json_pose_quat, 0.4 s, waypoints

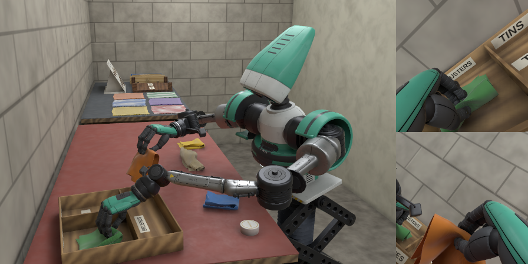R 548 -143 205, 71 10 -70, 69 10 71, 0, tips 15 40 123, 21 55 125, 4 53 125, -13 50 122, -27 51 110. L 737 22 44, 28 -5 -96, -94 16 -29, 0, tips 16 -38 124, 22 -55 126, 4 -53 125, -13 -48 122, -27 -50 110. Base. Camera 1013 1043 641, -47 -84 -28, -87 49 0
{"right": {"position": [0.548, -0.143, 0.205], "rotation": [0.254, 0.605, 0.695, 0.293], "gripper": 0.000, "thumb": [0.015, 0.040, 0.123], "index": [0.021, 0.055, 0.125], "middle": [0.004, 0.053, 0.125], "ring": [-0.013, 0.050, 0.122], "little": [-0.027, 0.051, 0.110]}, "left": {"position": [0.737, 0.022, 0.044], "rotation": [0.092, -0.638, 0.756, -0.112], "gripper": 0.000, "thumb": [0.016, -0.038, 0.124], "index": [0.022, -0.055, 0.126], "middle": [0.004, -0.053, 0.125], "ring": [-0.013, -0.048, 0.122], "little": [-0.027, -0.050, 0.110]}, "base": [0.000, 0.000, 0.000]}

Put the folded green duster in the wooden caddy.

{"right": {"thumb": [0.017, 0.058, 0.115], "index": [0.020, 0.044, 0.121], "middle": [0.005, 0.047, 0.122], "ring": [-0.013, 0.050, 0.121]}, "left": {"position": [0.733, 0.023, 0.040], "rotation": [0.087, -0.639, 0.757, -0.105], "thumb": [0.017, -0.059, 0.115], "index": [0.020, -0.042, 0.120], "middle": [0.004, -0.047, 0.122], "ring": [-0.012, -0.047, 0.121]}}
